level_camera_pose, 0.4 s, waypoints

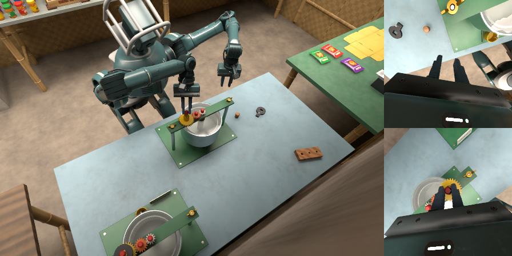R 10 759 587, 3 87 -49, -100 1 -6, 17. L 216 810 814, 0 100 0, -100 0 3, 29. Base. Camera 1061, 4 84 55, 100 -5 0
R503690397503587451400501494017 L554703454500600500400500503029 B500500500

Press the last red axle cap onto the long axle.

R503692397503587451400500494000
